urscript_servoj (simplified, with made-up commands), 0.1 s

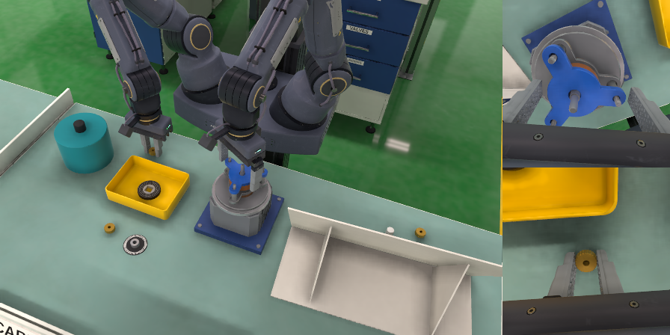R joints 24 30 35 129 -58 45 56, 339 -184 15, 0 0 -100, 0 -100 0, 23. L joints -58 34 -50 98 7 63 -21, 437 102 161, 0 0 -100, -50 -87 0, 100. Torso joints 478. Base. Camera 1066 334 916, -64 -21 -74, -36 93 4
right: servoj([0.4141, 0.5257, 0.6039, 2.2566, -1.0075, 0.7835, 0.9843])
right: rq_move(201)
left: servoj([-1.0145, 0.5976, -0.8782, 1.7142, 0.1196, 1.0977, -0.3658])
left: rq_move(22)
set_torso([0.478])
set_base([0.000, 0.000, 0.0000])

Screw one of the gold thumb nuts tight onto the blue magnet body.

right: servoj([0.4201, 0.5110, 0.6142, 2.2563, -0.9886, 0.7911, 0.9680])
right: rq_move(255)
left: servoj([-1.0269, 0.5822, -0.8849, 1.6983, 0.1087, 1.1279, -0.3568])
set_base([0.000, 0.000, 0.0002])
